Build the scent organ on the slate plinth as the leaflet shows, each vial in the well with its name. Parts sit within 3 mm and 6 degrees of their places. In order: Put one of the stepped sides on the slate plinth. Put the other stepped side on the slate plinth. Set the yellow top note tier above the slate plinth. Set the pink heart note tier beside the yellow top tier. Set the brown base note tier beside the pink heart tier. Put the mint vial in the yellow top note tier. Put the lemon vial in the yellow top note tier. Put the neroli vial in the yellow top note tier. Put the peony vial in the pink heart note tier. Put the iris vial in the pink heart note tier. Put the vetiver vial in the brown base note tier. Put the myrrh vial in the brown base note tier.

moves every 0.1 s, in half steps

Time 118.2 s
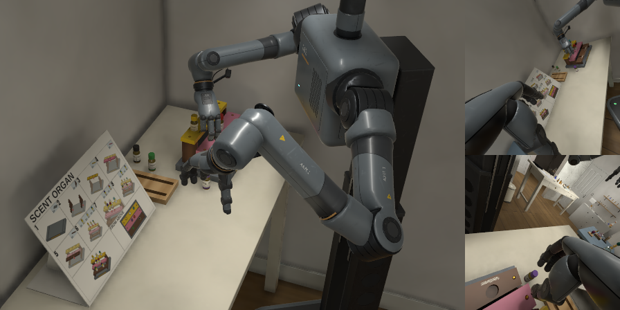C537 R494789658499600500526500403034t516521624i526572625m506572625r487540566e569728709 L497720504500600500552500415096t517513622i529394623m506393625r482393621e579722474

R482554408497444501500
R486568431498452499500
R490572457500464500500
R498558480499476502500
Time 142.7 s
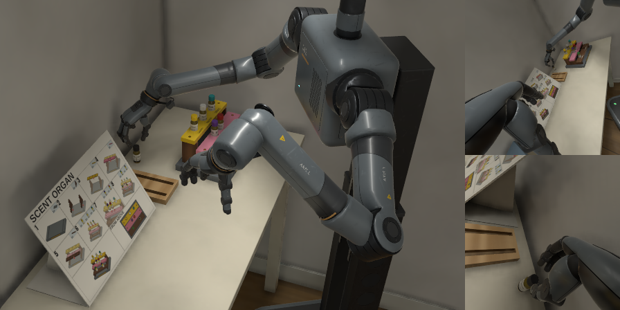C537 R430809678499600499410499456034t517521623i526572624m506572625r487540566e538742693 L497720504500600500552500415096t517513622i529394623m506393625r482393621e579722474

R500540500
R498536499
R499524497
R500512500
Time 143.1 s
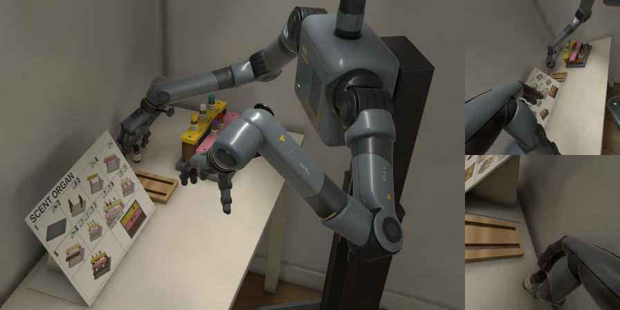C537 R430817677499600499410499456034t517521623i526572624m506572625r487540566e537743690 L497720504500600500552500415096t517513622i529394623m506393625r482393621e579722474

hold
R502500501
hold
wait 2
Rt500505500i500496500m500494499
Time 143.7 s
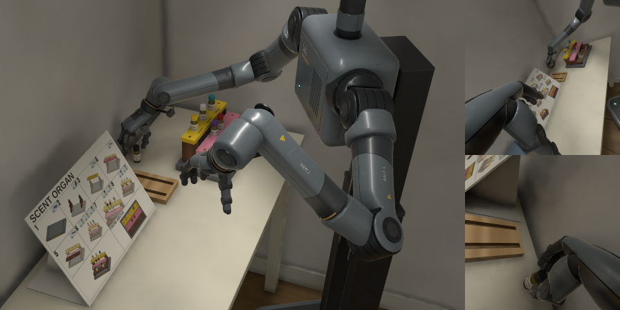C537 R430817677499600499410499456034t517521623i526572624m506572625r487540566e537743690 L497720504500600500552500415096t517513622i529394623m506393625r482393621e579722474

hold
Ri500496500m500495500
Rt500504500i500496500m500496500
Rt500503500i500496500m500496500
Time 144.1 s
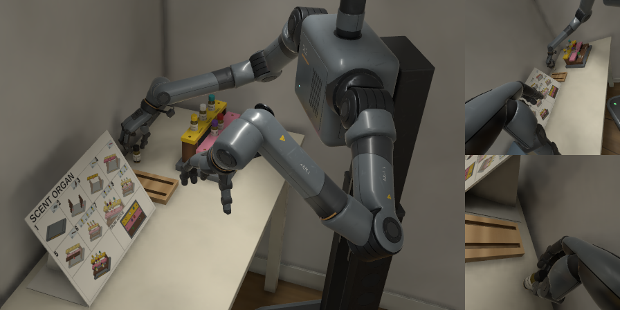C537 R430817677499600499410499456024t517526623i525568624m506566625r487540566e537743690 L497720504500600500552500415096t517513622i529394623m506393625r482393621e579722474

Rt500503500i500496500m500495500
Rt500503500i500496500m500495500
Rt500504500i500496500m500495500
Rt500501500i500496500m500495500
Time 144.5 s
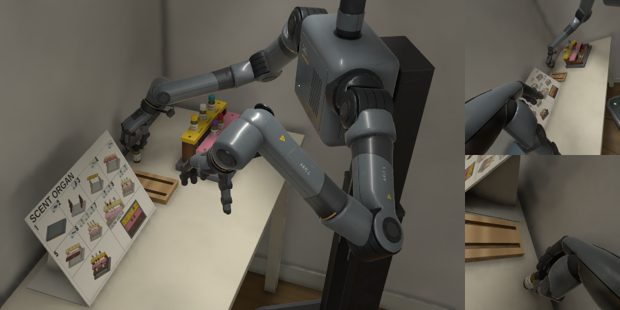C537 R430817677499600499410499456017t517529624i525563624m506561625r487540566e537743690 L497720504500600500552500415096t517513622i529394623m506393625r482393621e579722474

Rt500499500i500496500m500501500
Rt500502499i500501500m500499499
Rt500509498i500499499m500497498r500500499
Rt501514496i500496498m500493497r500500497
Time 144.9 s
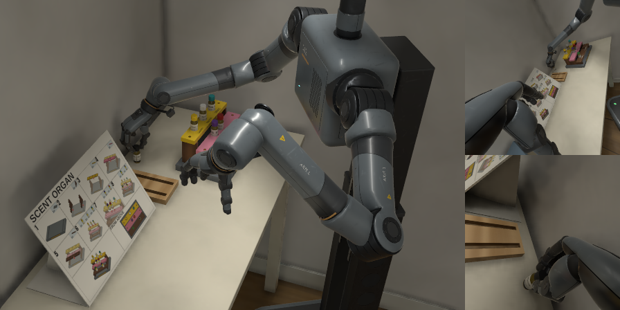C537 R430817677499600499410499456016t517528624i525562625m506560625r487540566e537743690 L497720504500600500552500415096t517513622i529394623m506393625r482393621e579722474

Rt501512497m500494498
R500492500r500500497
R500478500m500494498r500500497
R502456501500498500500
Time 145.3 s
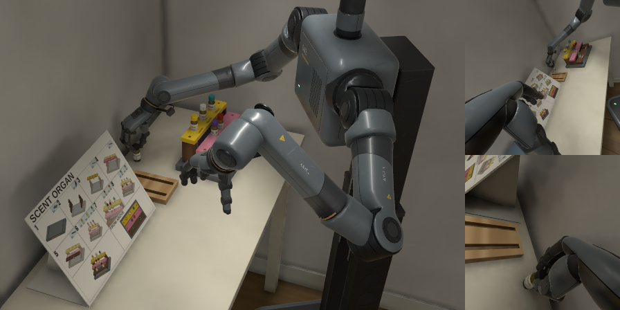C537 R430815677499600499410499456013t517531623i525562624m506560625r487540562e537743690 L497720504500600500552500415096t517513622i529394623m506393625r482393621e579722474

R502432501500494500500r500500497
R508408501500492500500
R516388504500488500500t501512497i500494499m500493497r500501497
R529382508501486498500t501513496
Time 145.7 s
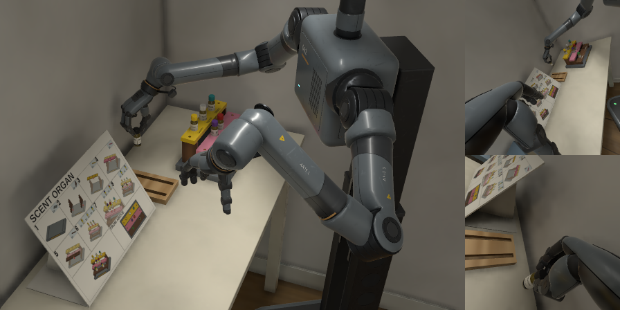C537 R432796678498600500413498451013t517531623i525561624m506560625r487540559e541738698 L497720504500600500552500415096t517513622i529394623m506393625r482393621e579722474

R543382512499484497500t502515496i499493498m500491496r500501498
R558390516498482499500r500501498
R574400520498482499500e559462540
R590416523499482497500r500501499e571468532
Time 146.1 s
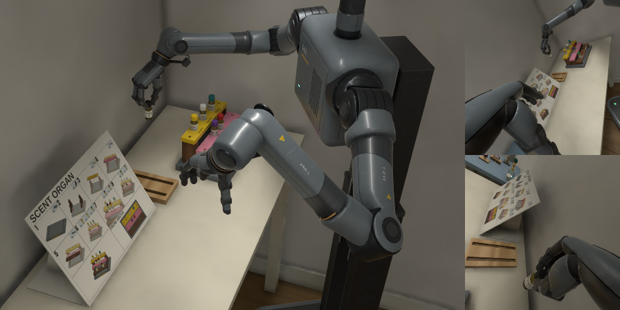C537 R444772681498600500420498440013t517531623i525561624m506559625r487542557e552728708 L497720504500600500552500415096t517513622i529394623m506393625r482393621e579722474

R602432526499480497500
R611450530499478497500
R617466532499478497500
R622480534499478497500
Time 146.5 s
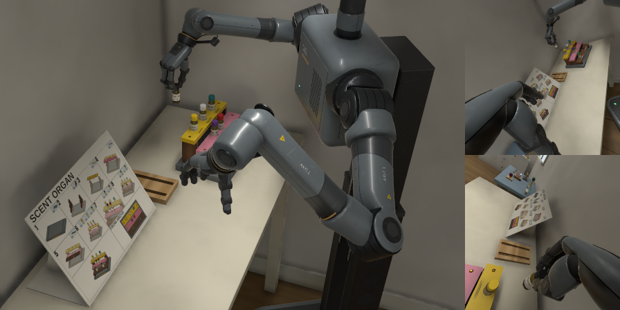C537 R468760688498600500430499429013t517531623i525561624m506559625r486542556e572723712 L497720504500600500552500415096t517513622i529394623m506393625r482393621e579722474

R624494535499480497500
R622508536499480497500
R622522536499480497500
R614540533499480497500
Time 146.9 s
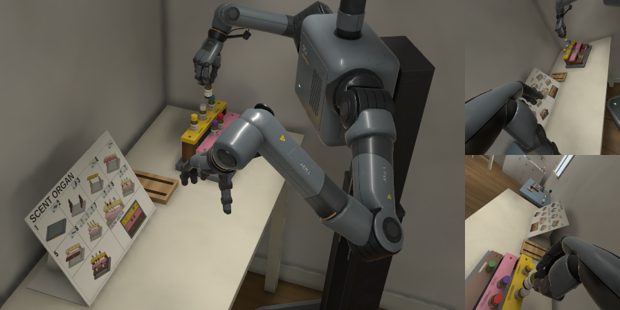C537 R494761695498600500441499419013t517531623i525561624m506559625r486542556e594722706 L497720504500600500552500415096t517513622i529394623m506393625r482393621e579722474

R608562528499480497500
R591584521498482499500
R570602514500484500500
R550610510501486498500
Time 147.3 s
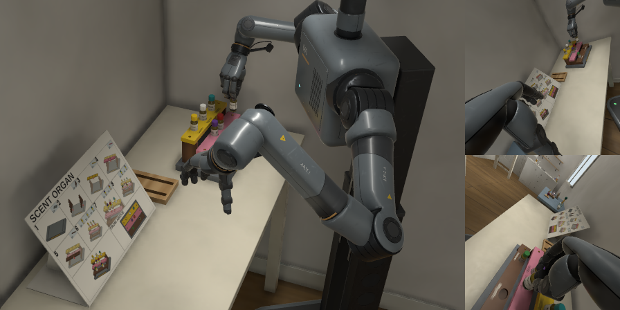C537 R513775700498600500451499413013t517531623i525561624m506559625r486542556e607722697 L497720504500600500552500415096t517513622i529394623m506393625r482393621e579722474

R529604504501488498500
R514582502501492498500
R506554500500494500500
R503532499
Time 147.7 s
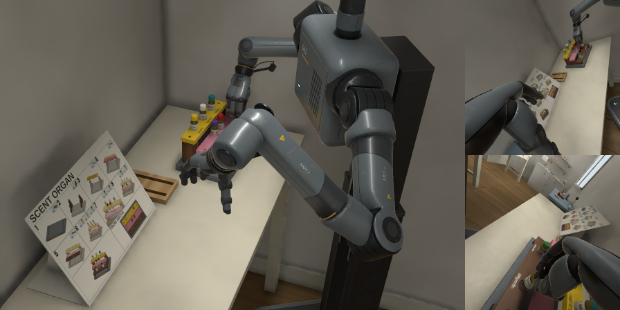C537 R518797701498600500459499409013t517531623i525561624m506559625r486542556e605726695 L497720504500600500552500415096t517513622i529394623m506393625r482393621e579722474

R500514500
R500504500t500510497i500495498m500494497r500501500
hold
hold
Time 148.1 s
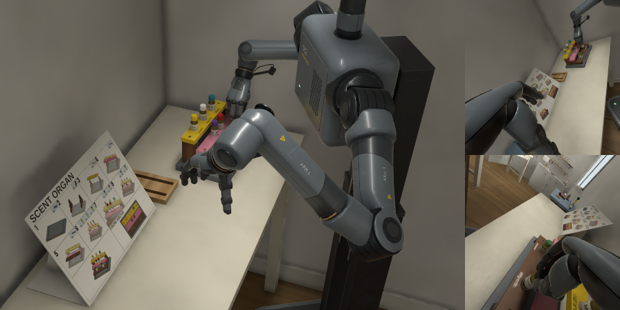C537 R518799701498600500459499409013t517531623i525561624m506559624r486543556e604727695 L497720504500600500552500415096t517513622i529394623m506393625r482393621e579722474

Ri500496499m500494498
hold
R500502500
R500506500
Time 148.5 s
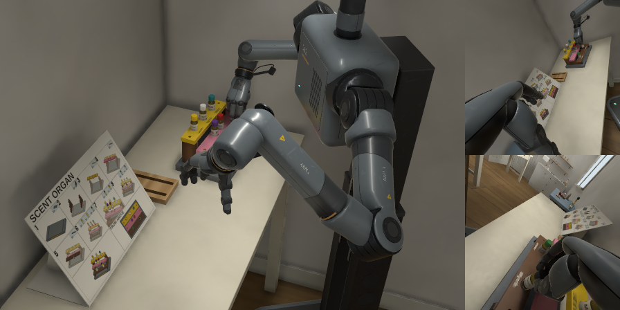C537 R518799701498600500459499409013t517531623i525561624m506560625r486543556e604727695 L497720504500600500552500415096t517513622i529394623m506393625r482393621e579722474

R501510498502500501500
R501512498
R500512500
R500512500
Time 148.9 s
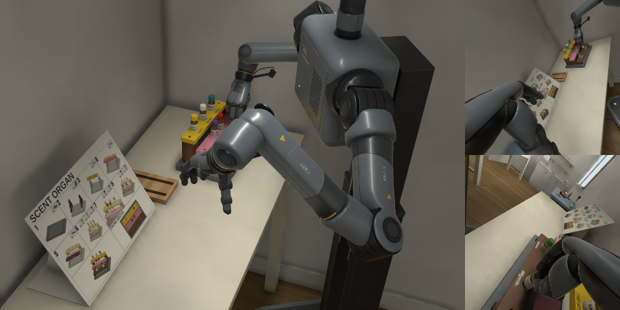C537 R518801701498600501459500409013t517531623i525561624m506560625r486543556e604728695 L497720504500600500552500415096t517513622i529394623m506393625r482393621e579722474

R500510500
R500510500
R500510500
R500510500
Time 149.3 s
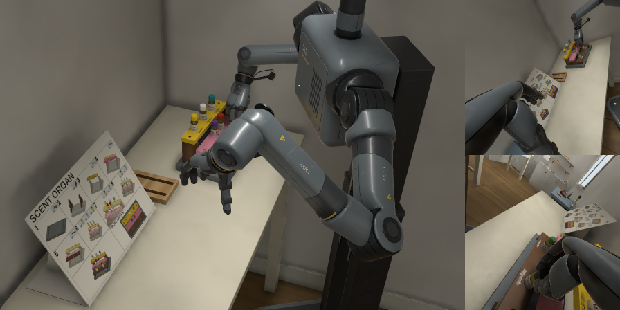C537 R518804701498600501459500409013t517531623i525561624m506560625r486543556e603729694 L497720504500600500552500415096t517513622i529394623m506393625r482393621e579722474

hold
Rt502510497
Rt502512497i500494499m500493497
Rt502514496i499494498m500492496
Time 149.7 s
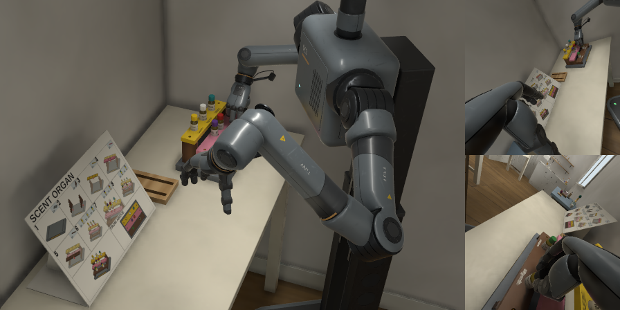C537 R518804701498600501459500409013t517531623i525561624m506559625r486543556e603729694 L497720504500600500552500415096t517513622i529394623m506393625r482393621e579722474

Rt501509498i500496499m500495498
R500500500t500502500i500499500m500499500
Rt500499500i500501500m500501500
Rt500499500i500502500m500502500
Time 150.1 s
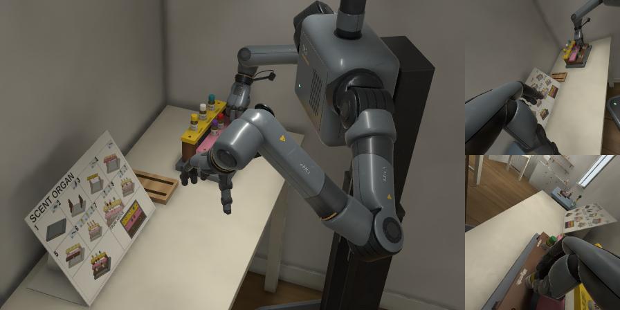C537 R518804701498600501459500409015t517529624i525561625m506560625r486543556e603729694 L497720504500600500552500415096t517513622i529394623m506393625r482393621e579722474

R500496500t500499500i500503500m500503500
R500490500t500498500i500503500m500503500
R500478500t500493500i501507500m500509500r500499502
R500454500t500488500i501512500m500514500r500499505
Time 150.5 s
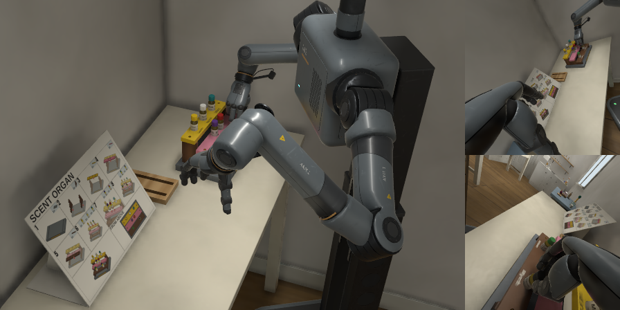C537 R518802701498600501459500409022t517526624i525565624m506564625r486543557e604728694 L497720504500600500552500415096t517513622i529394623m506393625r482393621e579722474

R500428500t500484500i502516500m500518500r500499505
R502402501t500485500i501515500m500516500r500499505
R502390501t500491500i501510500r500499505e518474503
R500394500r500499504e510498491
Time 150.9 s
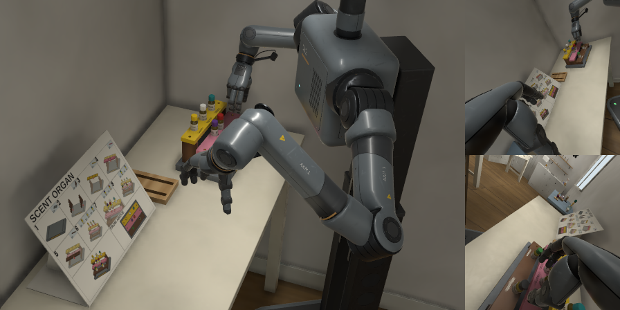C537 R518782701498600501459500409057t517510624i527583625m506584625r487541563e608722696 L497720504500600500552500415096t517513622i529394623m506393625r482393621e579722474

R500410500r500499503e505504493
R500438500r500499502
R500464500
hold
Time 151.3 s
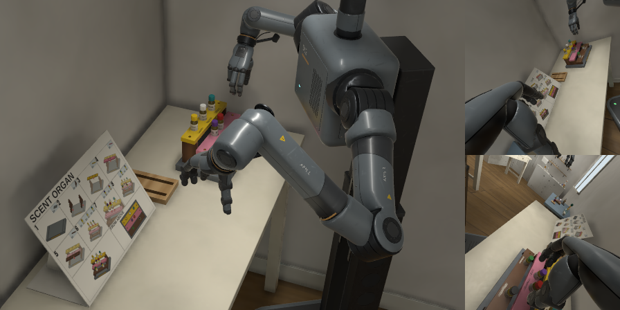C537 R519767701498600501459500409059t517509624i527584625m506585625r487540566e609722695 L497720504500600500552500415096t517513622i529394623m506393625r482393621e579722474

R499498502
hold
hold
hold
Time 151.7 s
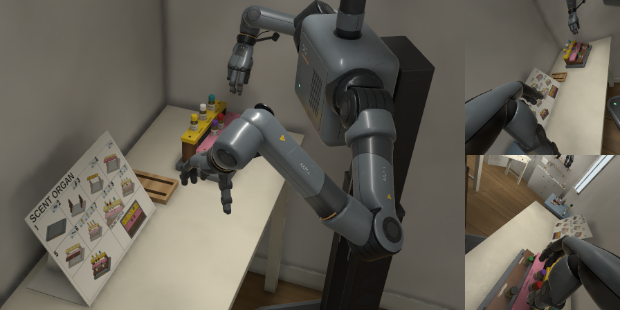C537 R519767701498600501460500409059t517509624i527584625m506585625r487540567e609722695 L497720504500600500552500415096t517513622i529394623m506393625r482393621e579722474

hold
hold
hold
hold
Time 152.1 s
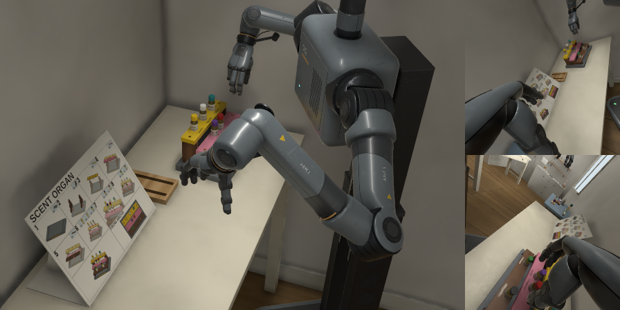C537 R519767701498600501460500409059t517509624i527584625m506585625r487540567e609722695 L497720504500600500552500415096t517513622i529394623m506393625r482393621e579722474

hold
hold
hold
hold
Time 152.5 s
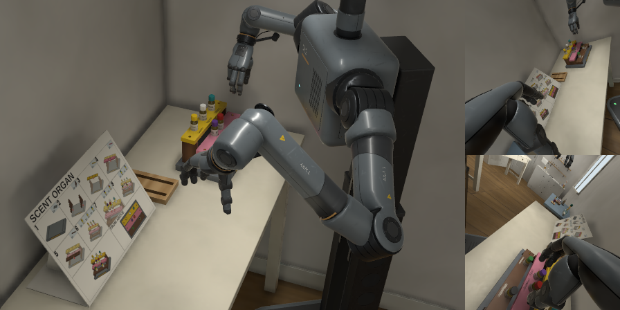C537 R519767701498600501460500409059t517509624i527584625m506585625r487540567e609722695 L497720504500600500552500415096t517513622i529394623m506393625r482393621e579722474

done
